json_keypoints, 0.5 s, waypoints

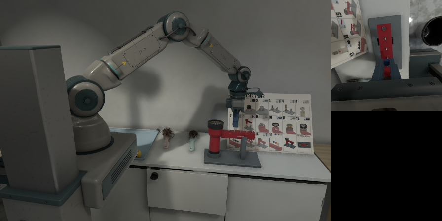R 446 -496 178, 1 0 -100, -100 -1 -1, 13. Base. Camera -568 -400 557, 93 20 -31, 21 -98 -2
{"arm": {"points": [444.6, -496.4, 297.6, 462.2, -496.1, 177.7, 429.3, -496.4, 177.4]}, "base": [0.0, 0.0, 0.000]}

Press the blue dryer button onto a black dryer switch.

{"arm": {"points": [443.2, -495.8, 283.7, 457.9, -495.5, 163.8, 430.7, -495.8, 163.5]}, "base": [0.0, -0.1, 0.000]}
